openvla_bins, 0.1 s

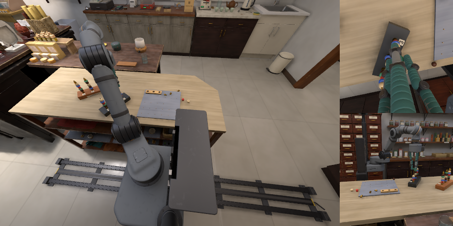R -365 -200 769, 0 59 81, 91 -33 25, 29. Camera 661, 0 -59 -81

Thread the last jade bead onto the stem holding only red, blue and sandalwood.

128 132 134 128 128 128 41
